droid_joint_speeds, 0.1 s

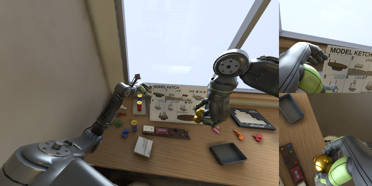R joints 105 26 -87 97 108 -107 -161, 441 -79 360, 27 37 -89, -51 -73 -46, 33, tips 16 22 124, 24 71 125, 7 70 125, -10 43 56, -22 42 51. L joints 24 24 -5 113 29 -71 69, 576 208 279, 44 -67 -61, -83 -55 1, 62, tips 15 -8 124, 21 -86 126, 4 -85 125, -12 -86 122, -28 -88 109. Torso joints 461. Base. Head 27 39. Camera 100 39 681, 69 35 -64, 45 -89 0

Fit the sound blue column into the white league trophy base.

[0.00, 0.00, 0.00, 0.00, 0.00, 0.00, 0.00, 0.81, 0.000, 0.000, 0.000, 0.000, 0.000, 0.000, 0.000, 0.000, 0.000, 0.000, 0.000, 0.000, 0.000, 0.000, 0.000, 0.16, 0.26, 0.22, -0.64, 0.53, 0.30, -0.49, 0.35, 0.000, 0.000, 0.000, 0.000, 0.000, 0.000, 0.000, 0.000, 0.000, 0.000, 0.000, 0.000, 0.000, 0.000, 0.000, 0.000, 0.000, 0.000, 0.00, 0.00, 0.00]
